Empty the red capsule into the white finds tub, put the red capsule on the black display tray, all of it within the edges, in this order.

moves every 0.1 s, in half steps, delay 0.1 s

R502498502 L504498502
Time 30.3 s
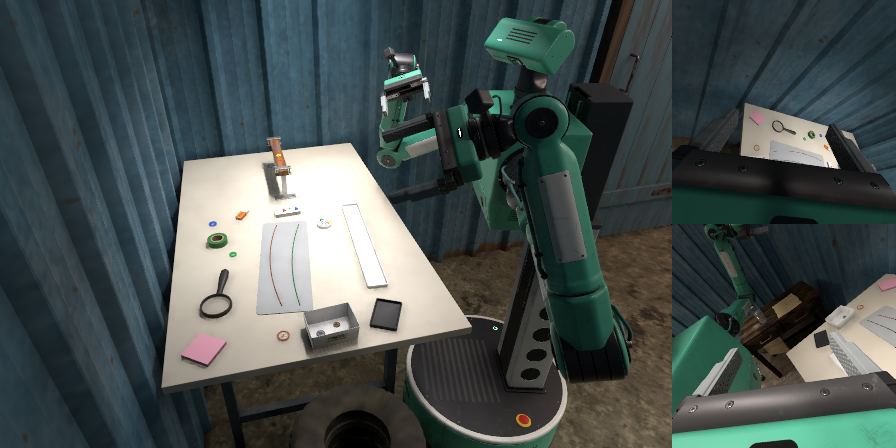C533 R548605562497528404407534513110e549676647 L519576411409539515497458591110e599638377

R502494502 L504494502
R504484502e502488500 L502482502e500484500
R504472502e504474500 L502468502e500470500
R504460502e500462500 L504456504e500460500
R504450502e492452499 L504448504e502450498
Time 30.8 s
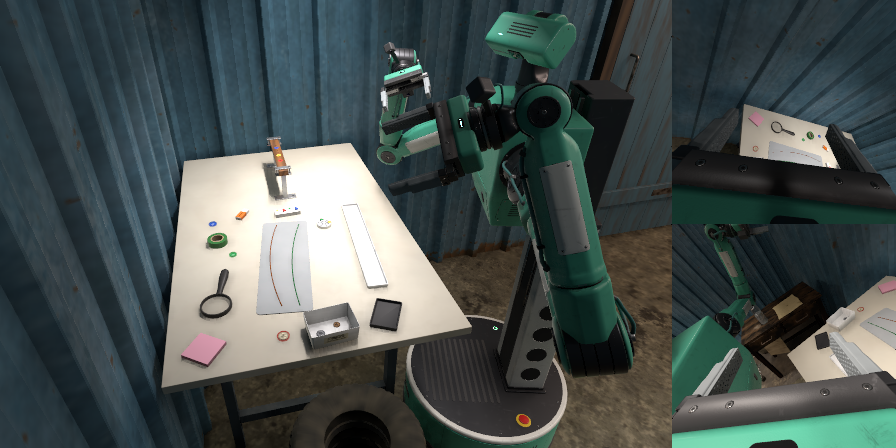C533 R548600562497528404407534513110e549672647 L519571411409539515497458591110e599634377

R502448502e492452499 L504448502e504448498
R502456502e498458500 L504456502e502458500
R502460502e502464500 L502460502e500462500
R502460504e502464498 L502460502e500462500
R504460504e502464498 L504458502e500462500
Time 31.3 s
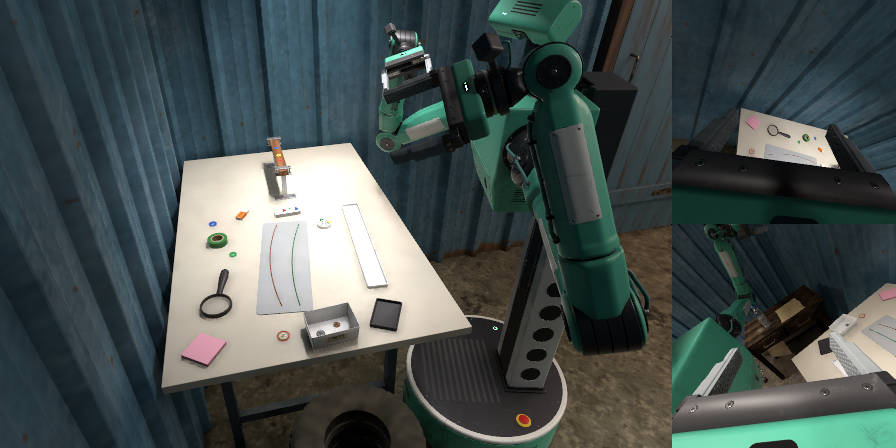C533 R548588562497528404407534513110e548659648 L519559411409539515497458591110e600622376

R504460502e502462500 L504458502e500460500
R502458502e500460500 L504458502e500460500
R502458502e500462500 L504458502e500460500
R504460502e502464498 L502458504e500460500
R504466502e506468498 L502464504e498466502
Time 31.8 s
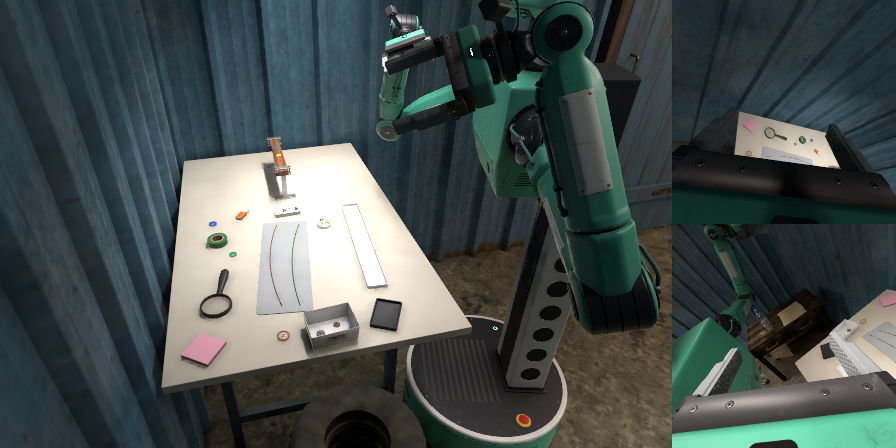C533 R548576562497528404407534513110e548648648 L519547411409539515497458591110e600611376

R504476502e510480499 L504474502e498480502
hold
hold
R502498502
hold
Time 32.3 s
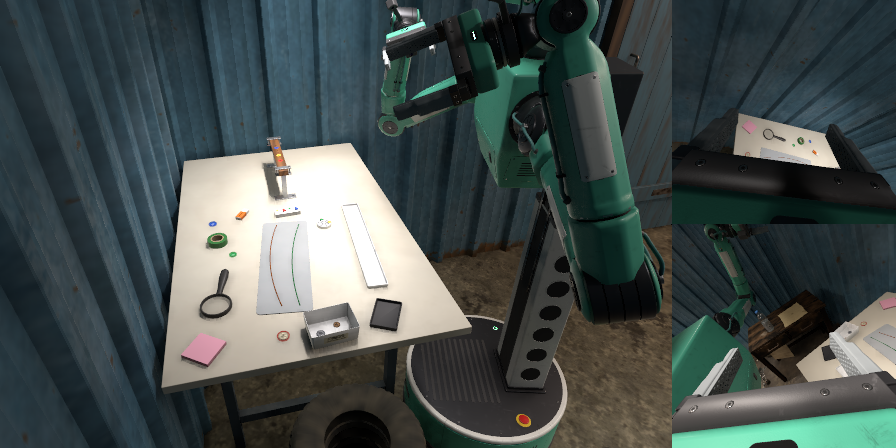C533 R548573562497528404407534513110e549644647 L519544411409539515497458591110e599606377

hold
L499510508498500498460
L491530513498498494460
L478562520497496490460
L468586526495496486471
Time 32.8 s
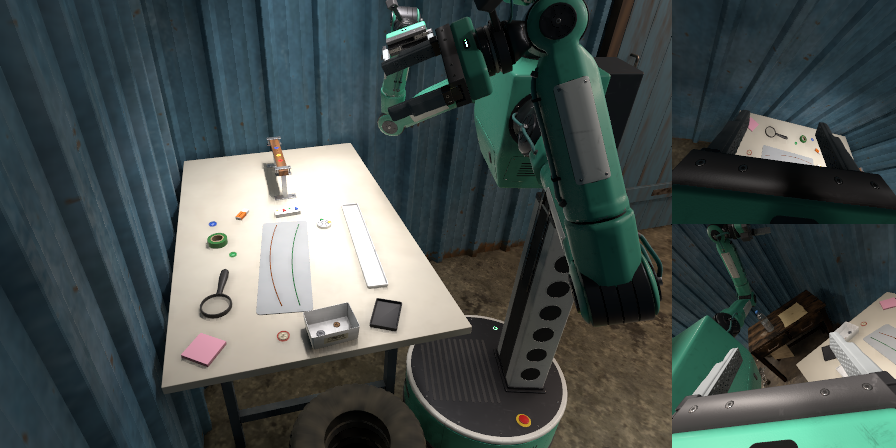C533 R548573562497528404407534513110e549643647 L517549413410542514495459591072e599607377

L466598530495496486500
L468598532495496486500
L468596532497496486500
L468596532497496486500
L468598530495496484500
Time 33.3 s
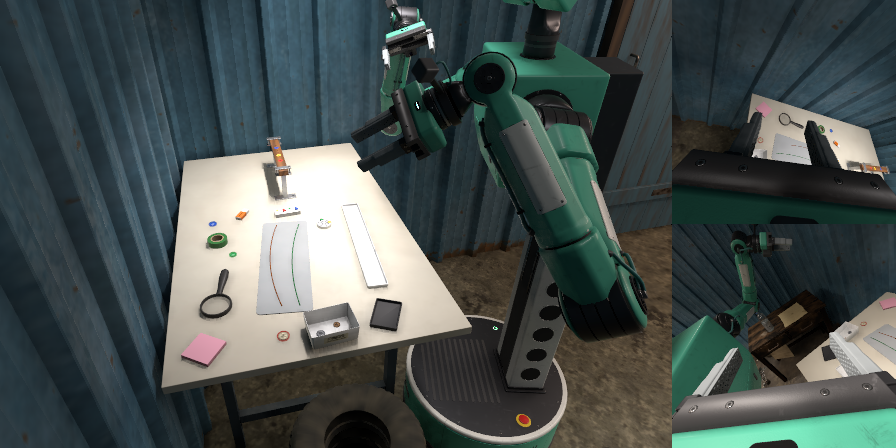C533 R548573562497528404407534513110e549643647 L507576420417555508486464592054e600617379

L466598530495496484500e514494495
L466598530495496486500e510484495
L468598530495496486500e505474492
L468596532497496486500e501454488
L468592530497498486500
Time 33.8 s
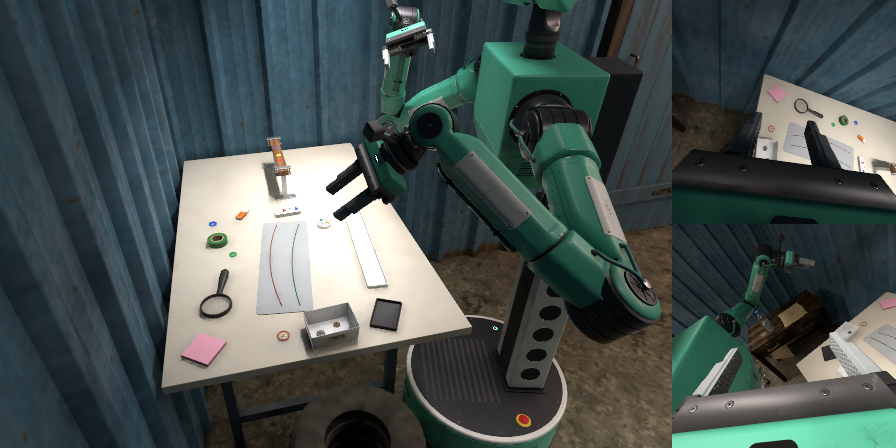C533 R548573562497528404407534513110e549643647 L497605428426567502477471593054e602615379

L474576524497498488500
L481560517499498492500e480458497
L485550513498498494500e467528510
L481558515497498492500
L472578522497496488500
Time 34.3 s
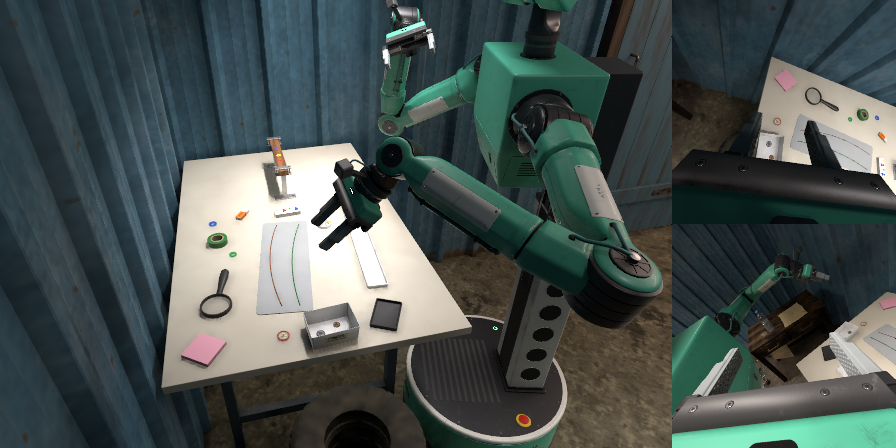C533 R548573562497528404407534513110e549643647 L490625434433574499472476593054e598605377

L466594528497496486500e437588537
L466598530495496486500e441574540
L468596530495496486500
L468596528495496488500
L468598526495496486500
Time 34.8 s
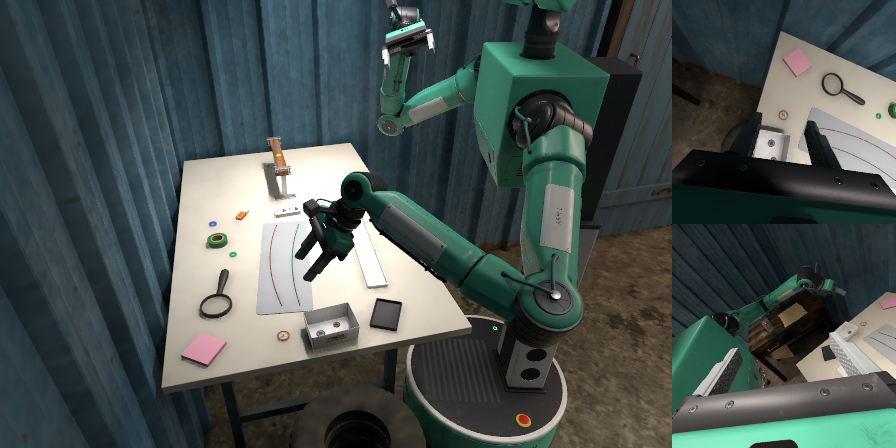C533 R548573562497528404407534513110e549643647 L480652441444582493466484593054e583627387

L468600526497496486500
L468600526497496486500
L468600524495496486500
L470594522495494488500
L475586518495494488500
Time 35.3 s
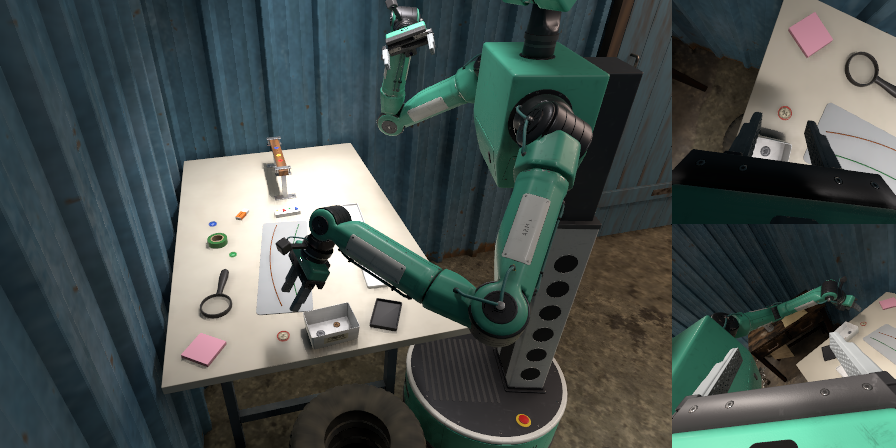C533 R548573562497528404407534513110e549643647 L471681447457589488461494592054e572643401

L481570513497496488500
L488546505497498490500
L496524502498498494500
L500508502
L502500500500500500500
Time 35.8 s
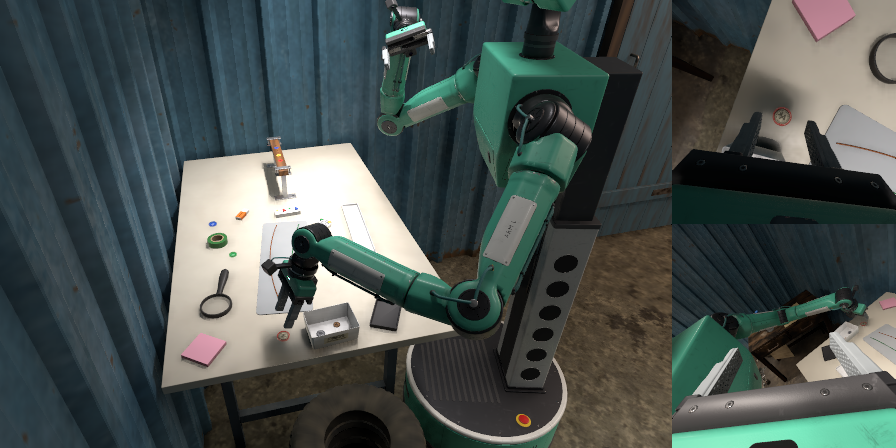C533 R548573562497528404407534513110e549643647 L466695450466593484458500591054e565650410

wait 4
L504496500
hold
L502496500
hold
hold
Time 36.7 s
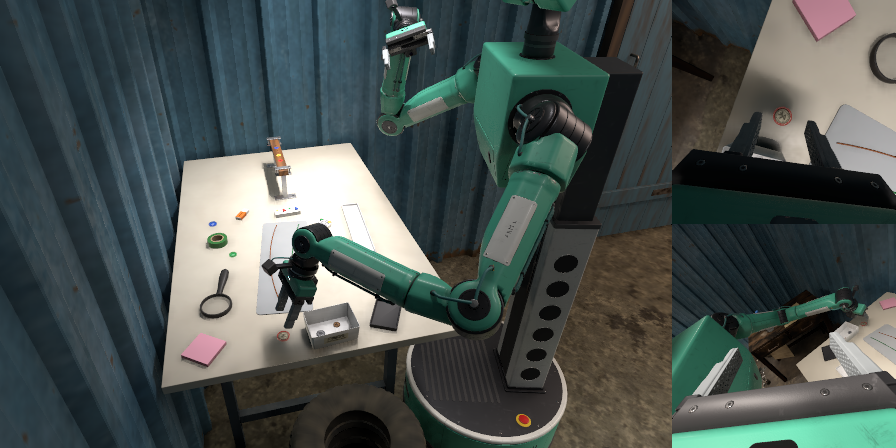C533 R548573562497528404407534513110e549643647 L466695450466593484458500591054e565650410

L498512500
L494528498
L490548495
L490560493
L494550496
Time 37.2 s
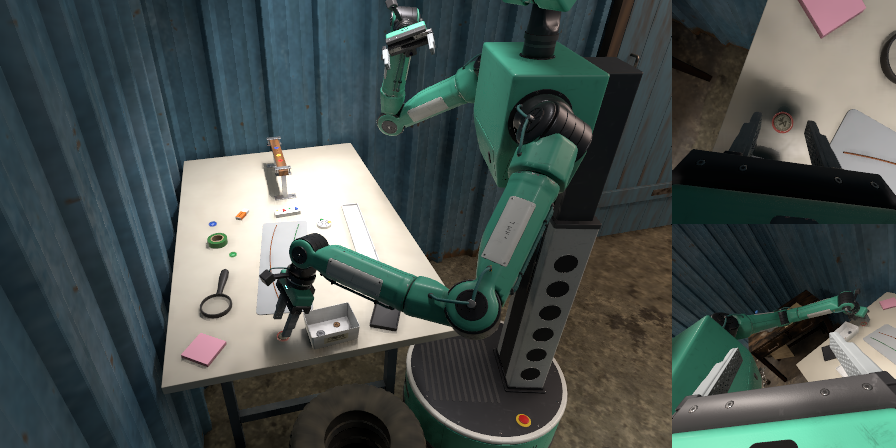C533 R548573562497528404407534513110e549643647 L465704449466593484458500591054e565651412

L498528498
L502510500
L502502502
hold
hold
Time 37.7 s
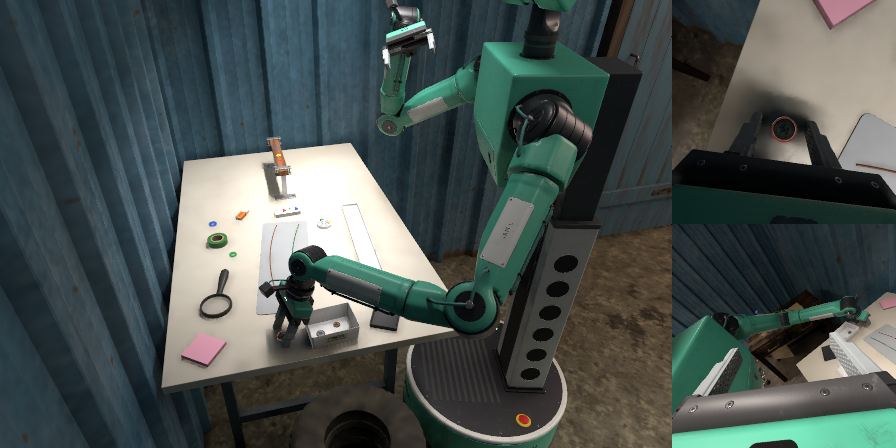C533 R548572562497528404407534513110e549643647 L464710448466593484458500591054e565653414

L502502502
L502504502500500500500
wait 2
L502500500500500500494
L502498502500500500470
L502496502
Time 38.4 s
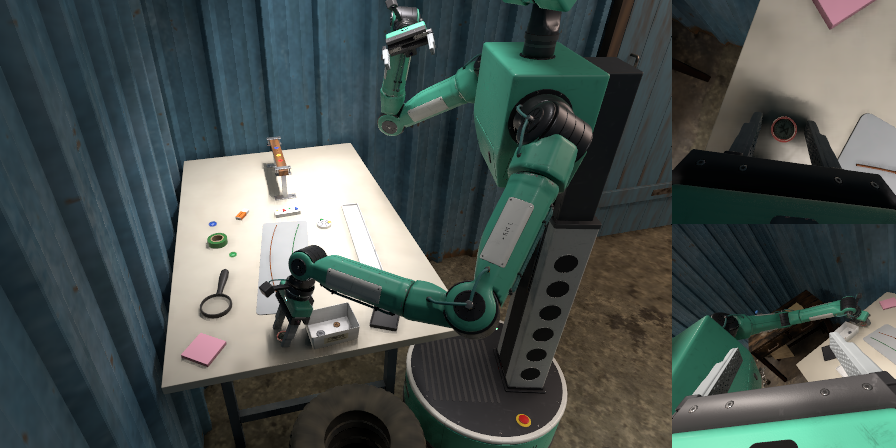C533 R548573562497528404407534513110e549643647 L464710448466592484458500591044e565653414

hold
hold
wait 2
L502496500500500500490
L502492500
L504484500502492498500
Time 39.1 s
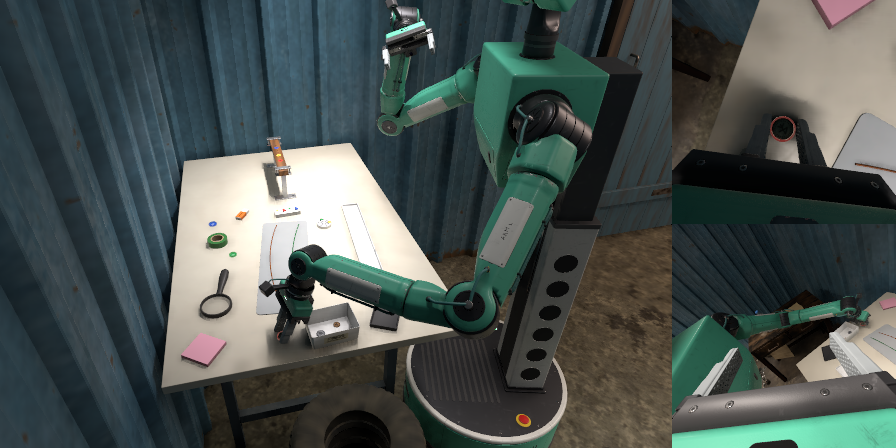C533 R548573562497528404407534513110e549643647 L464709448466593484458500591031e565653414

L508478501502484496500
L510474503505474492500
L512468503507468490500
L516464503507466488500
L522460504509466487500
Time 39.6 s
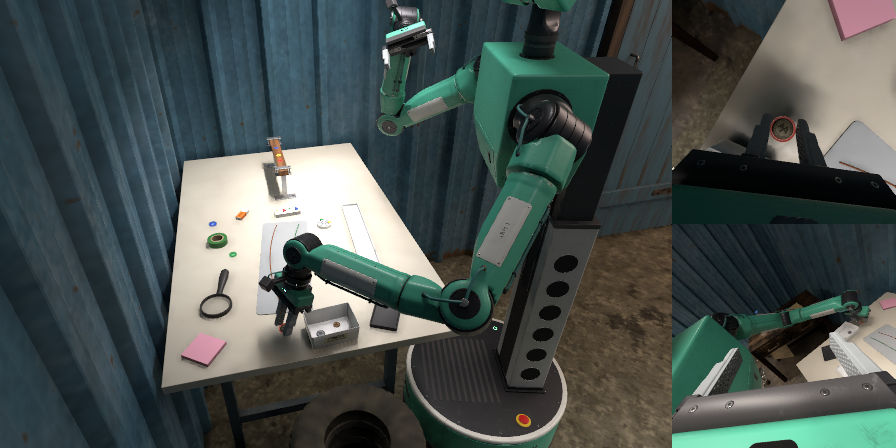C533 R548573562497528404407534513110e549643647 L466703449475595482439500580031e563653415

L526458506513466487500
L532460506515468487500e488482493
L536466507515468487500e493482485
L538468507517470487500e501492490
L541474509521472488500e507488482
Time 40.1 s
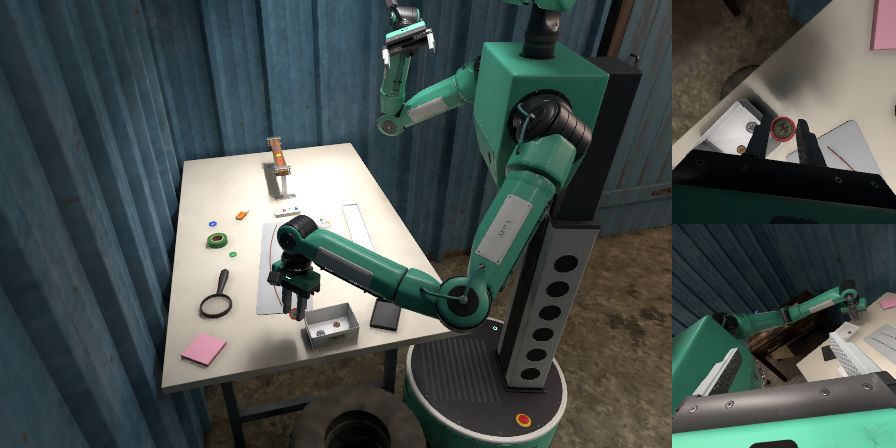C533 R548573562497528404407534513110e549643647 L474693450492599489417500556031e560651415

L543478509521472488500e514488477
L545484509523472488500
L542488507525474488500
L536492507527476490500
L530496506529478492500
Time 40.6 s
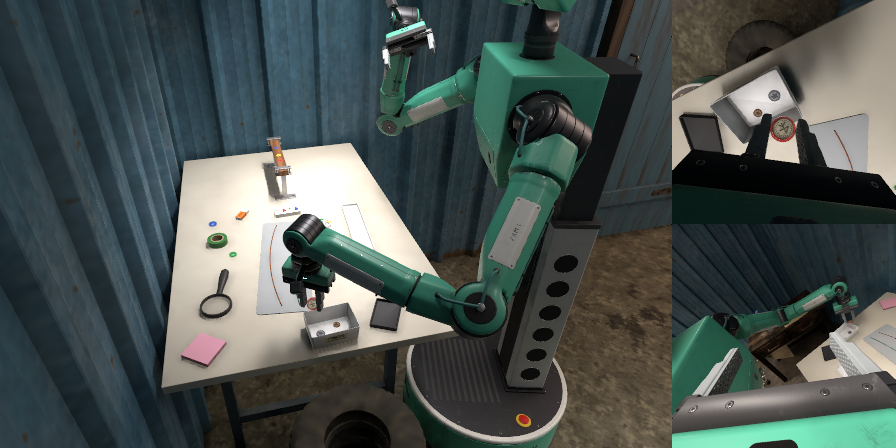C533 R548572562497528404407534513110e549643647 L485688453504599511405500533031e566650410

L526498506531478492500
L522500506529480492500
L514500503522484496500
L508498503518488497500
L506498502
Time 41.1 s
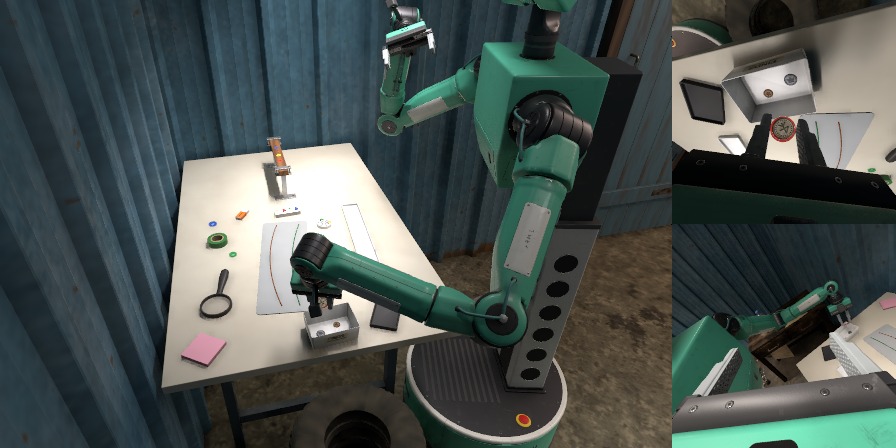C533 R548573562497528404407534513110e549643647 L490688454505593536401500514031e574654408

hold
hold
L502498500506496500500
L504500502516492499500
L510504505524490498500
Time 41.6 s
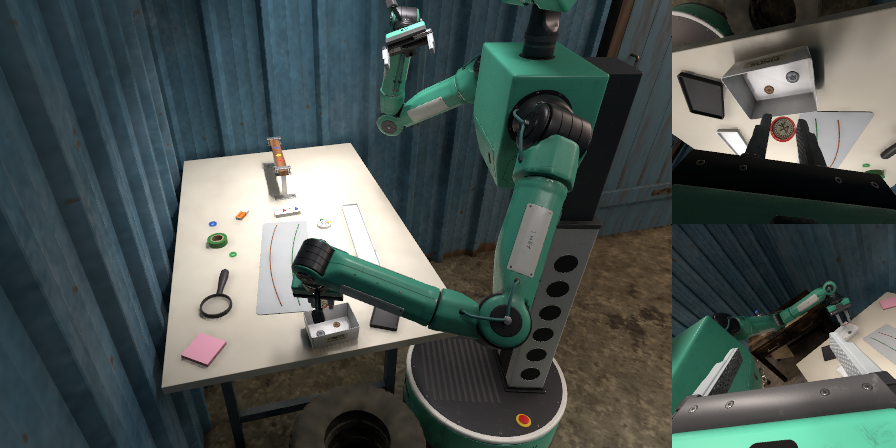C533 R548573562497528404407534513110e549643647 L490688454504591542401500511031e576655408

L512506505530488498500
L512506505534488499500
L512506507534488501500
L510508507534488501500e528530522
L510506507534490501500
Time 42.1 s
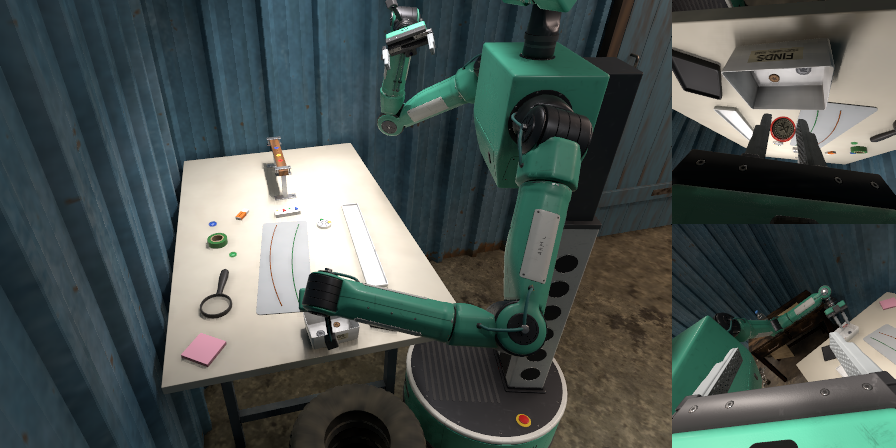C533 R548573562497528404407534513110e549643647 L493690455499574567400499500031e584660409

L510506507534492501500
L508504507534492503500
L506502506536492503500
L504500504536494503500
L504500504536496505500
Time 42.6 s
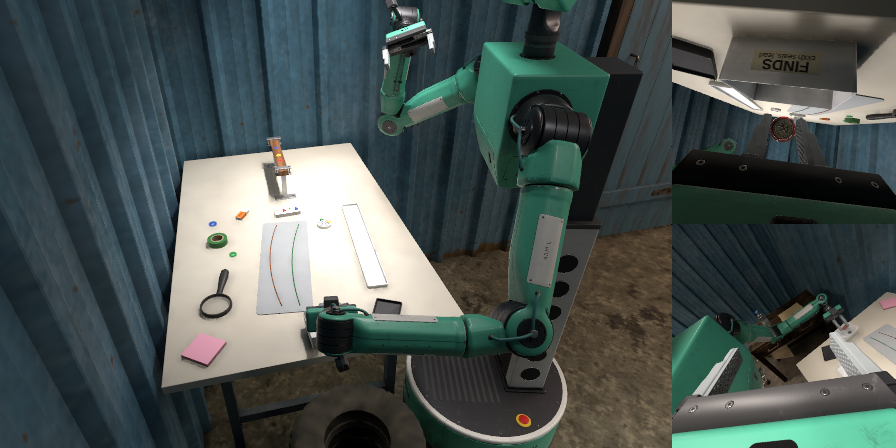C533 R548573562497528404407534513110e549643647 L494692456492547588400500491031e591667415

L502500504536496505500
L502498504536496505500e493524538
L502498504534498505500
L502498504528500502500
L502498502520500501500
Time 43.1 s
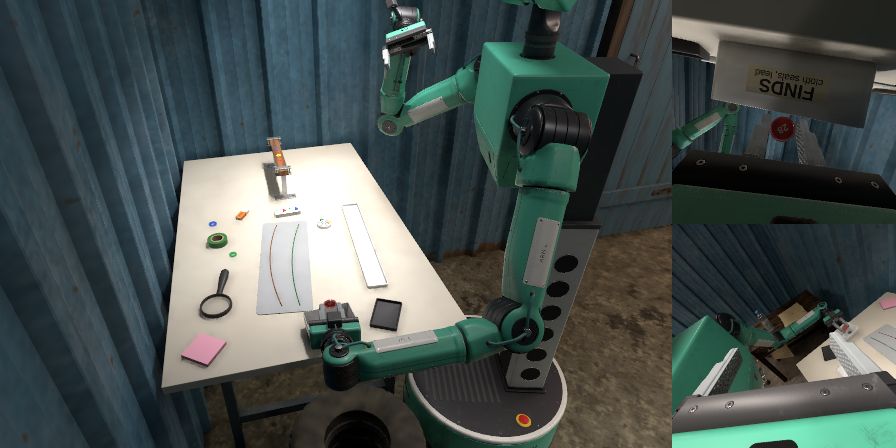C533 R548573562497528404407534513110e549643647 L494692457488515598401500488031e591673424

hold
hold
L502496500500500500500
hold
L502498502500500502500
L502498502496504506500
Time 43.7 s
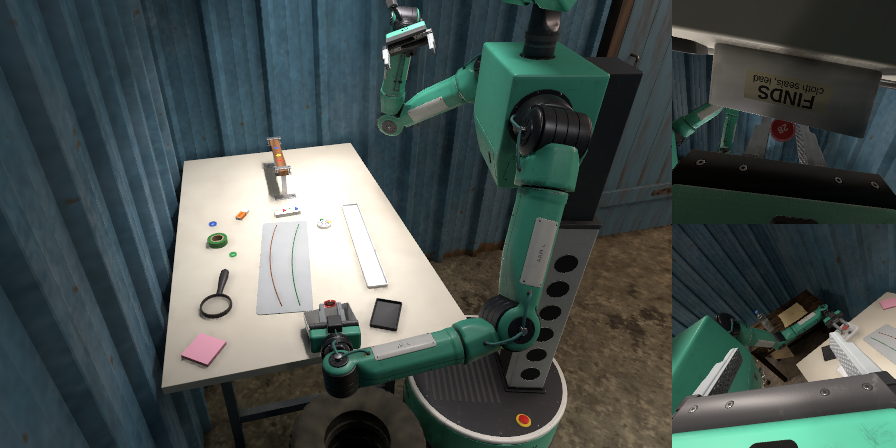C533 R548573562497528404407534513110e549643647 L494692457488509599401500488031e590674426

L502494500489508509500
L502490498481512515500
L502488500476516520500
L504484502474520522500
L506480500474520522500
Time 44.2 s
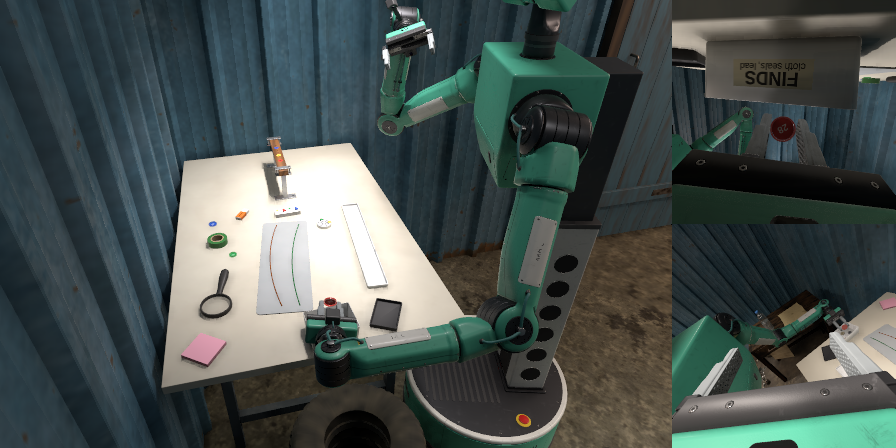C533 R548573562497528404407534513110e549643647 L494690457497523597401485500031e588672423

L510478501476518522500e491486483
L518478503476518522500e499488484
L525480508474518522500e507488480
L529484508474518520500
L533488508476518520500
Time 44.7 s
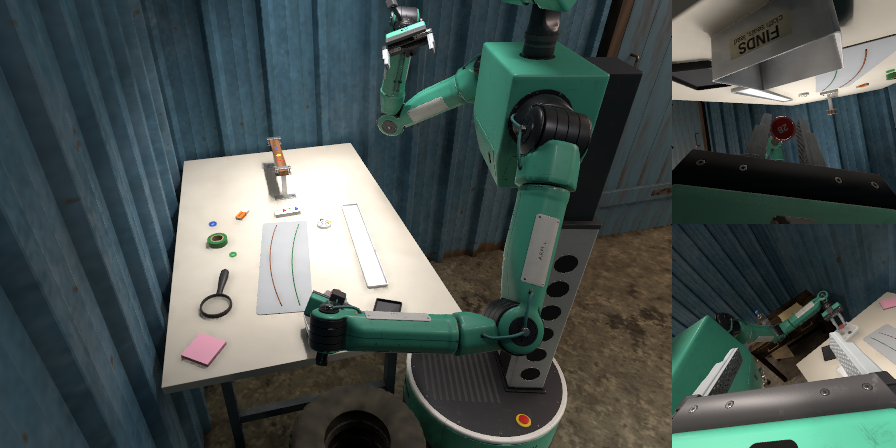C533 R548573562497528404407534513110e549643647 L499685458506546589408468523031e587667417

L539492509476518522500
L541496511476518522500
L541496511476518522500
L541498513476518520500
L541502511474518520500
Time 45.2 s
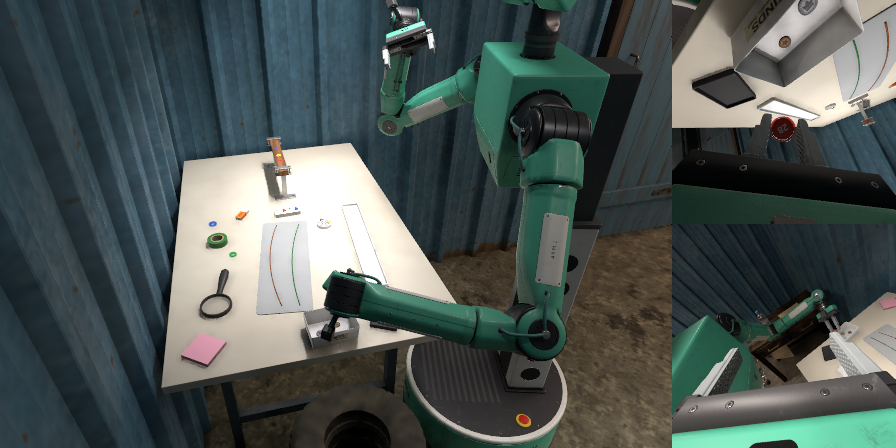C533 R548573562497528404407534513110e549643647 L509684461508567574422458547031e595664410

L539504511476518522500e525492486
L539504511476520522500e525494488
L541508513476518520500
L539510513476518520500
L537512511474518522500
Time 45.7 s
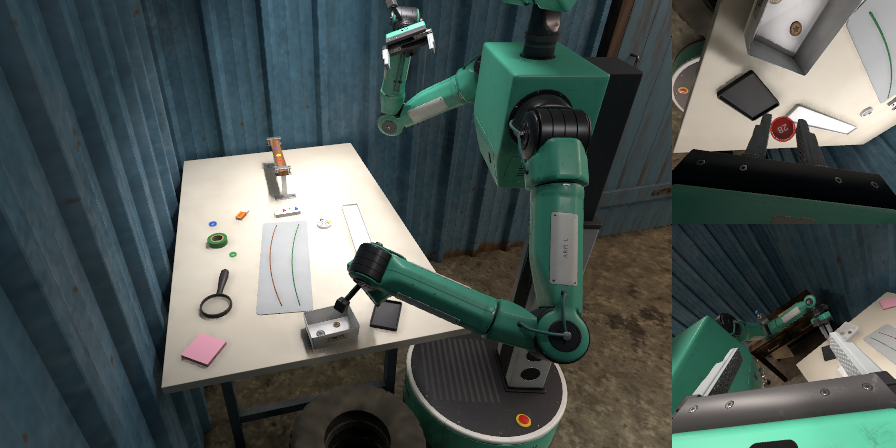C533 R548573562497528404407534513110e549643647 L520686464504583555442457569031e603661405

L535514511474518522500
L529518508476518522500
L525520508476518520500
L521520508476518522500
L518520505474518522500
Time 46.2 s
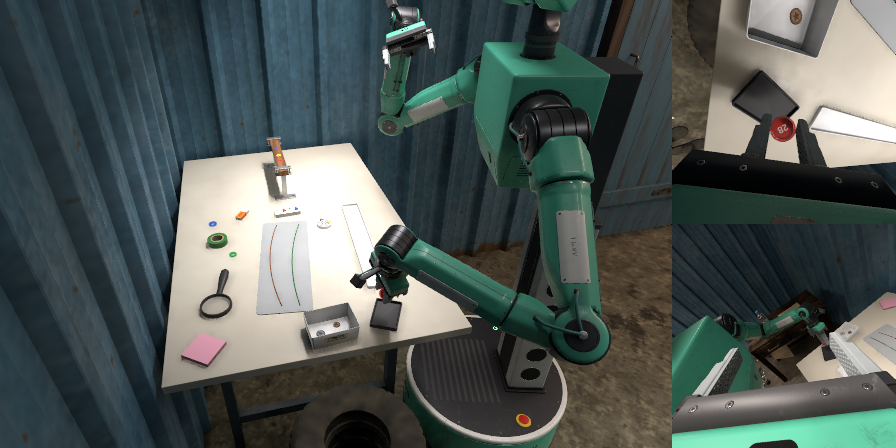C533 R548573562497528404407534513110e549643647 L528691466493594534464466587031e609657401

L512518505474518522500
L508516505476518522500
L506514502476518522500
L506512502474518522500
L504510502474518522500
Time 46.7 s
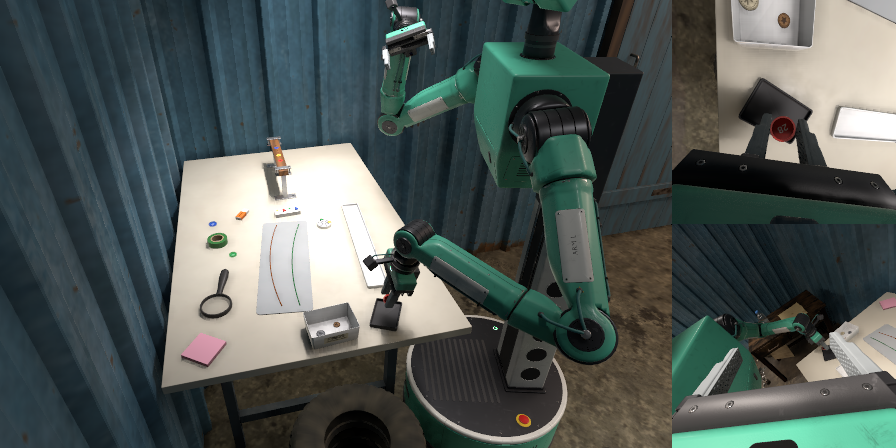C533 R548573562497528404407534513110e549643647 L530696467477596513486483598031e612655399

L502506502476516520500
L502504502481514517500
L502502502487510513500
hold
L502498500498502502500
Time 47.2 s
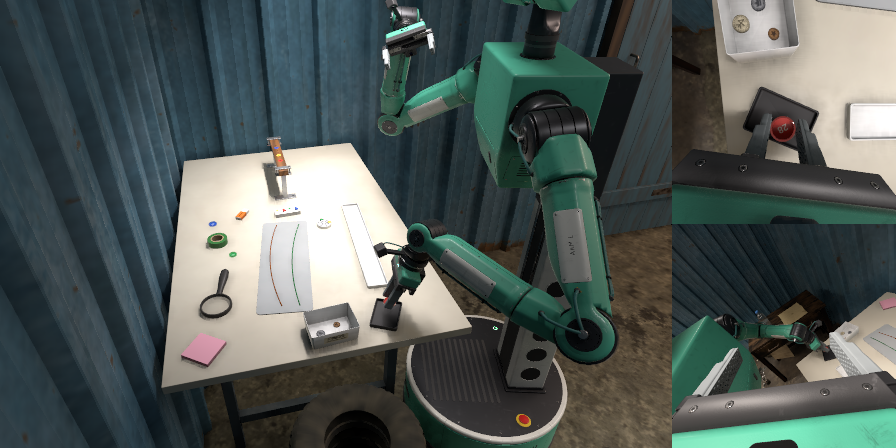C533 R548573562497528404407534513110e549643647 L530698467462593501501500600031e613655399

hold
hold
L500510500
L496522498
L494536498
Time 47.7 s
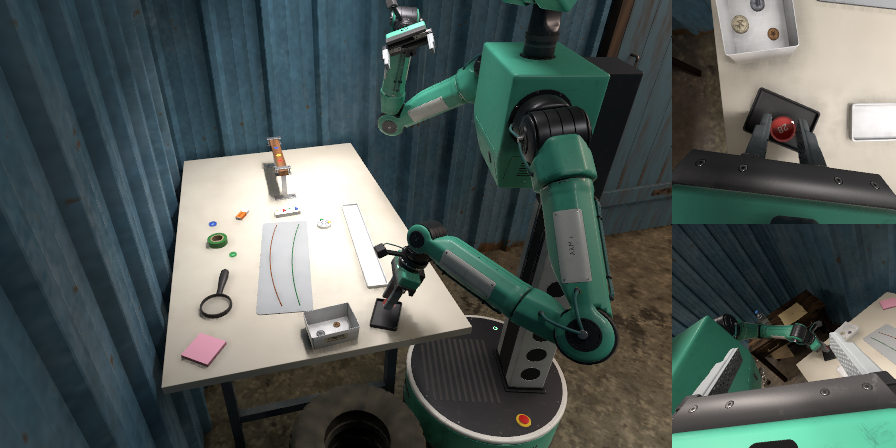C533 R548573562497528404407534513110e549643647 L530700467462593500501500600031e614655399

L496544500
L498538500
L500522500
L502508500
hold
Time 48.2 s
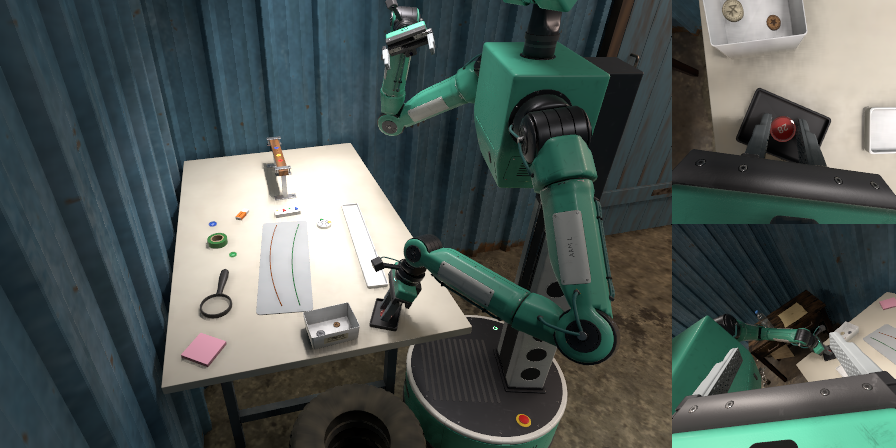C533 R548572562497528404407534513110e549643647 L529708467462592500501500600031e615658401

hold
L502500500
L502498500500500500511
L502496500
hold
hold
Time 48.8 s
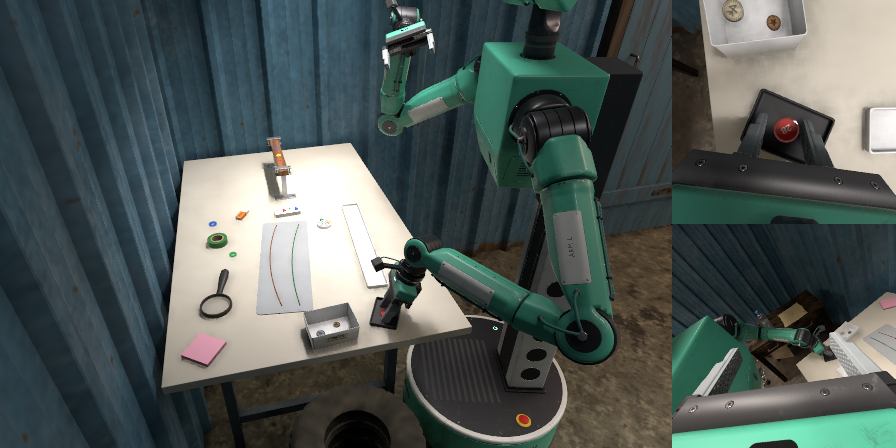C533 R548573562497528404407534513110e549643647 L529708467462592500501500600042e615658401

L502496500
L502484500
L504466500
L508436501
L510412501
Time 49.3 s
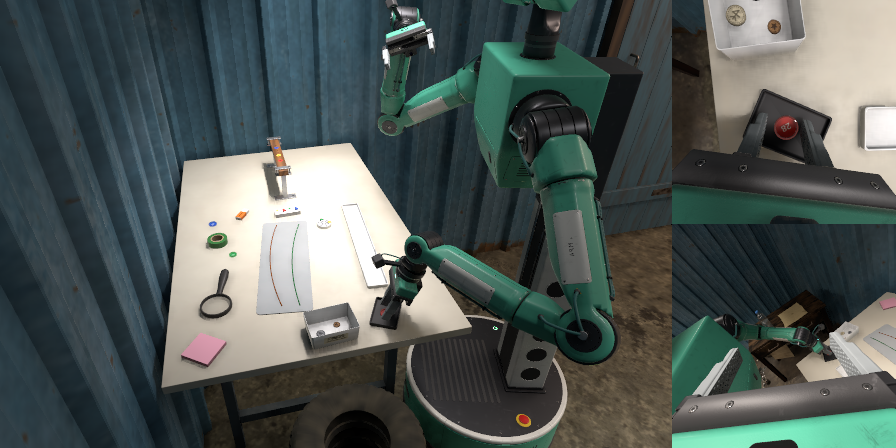C533 R548573562497528404407534513110e549643647 L529705467462592501501500600042e615657400

L512412501
L514424501
L512446501
L508468501
L504484500
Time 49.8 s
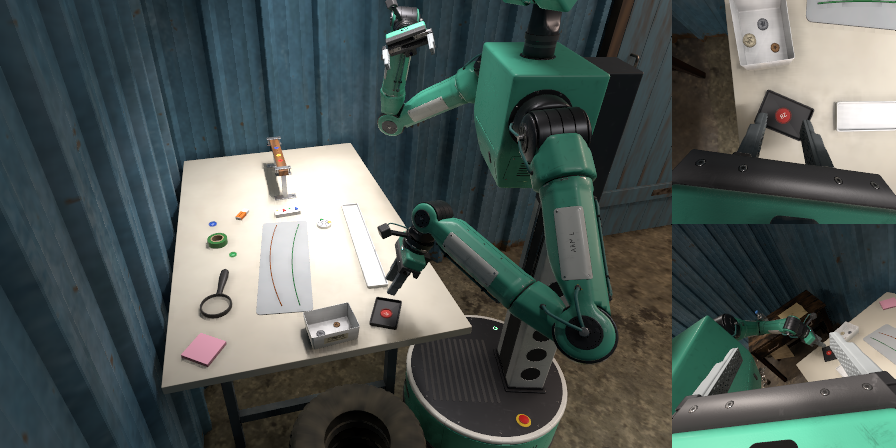C533 R548573562497528404407534513110e549643647 L531684467462592500501500600042e610652396

hold
hold
hold
hold
hold
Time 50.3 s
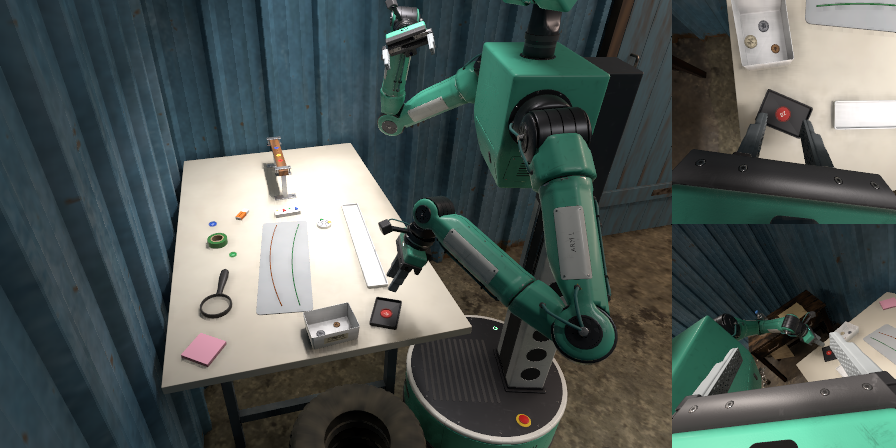C533 R548573562497528404407534513110e549643647 L532682467462593500501500600042e610651396

hold
hold
hold
hold
hold
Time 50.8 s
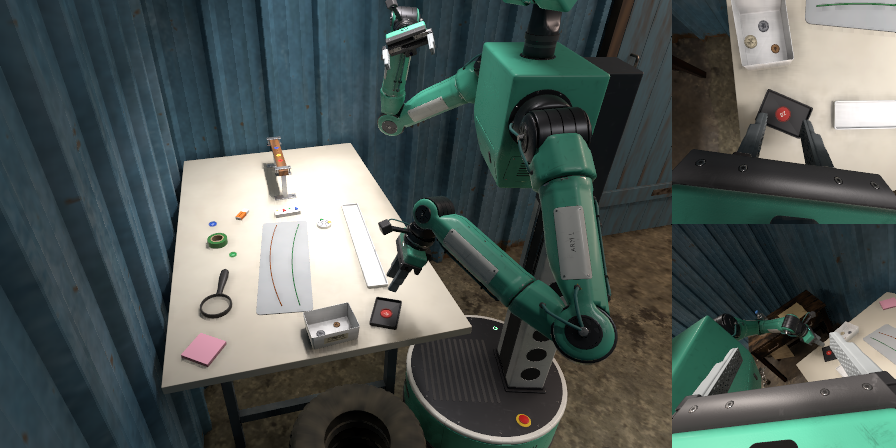C533 R548573562497528404407534513110e549643647 L532682467462593500501500600042e610651396

done
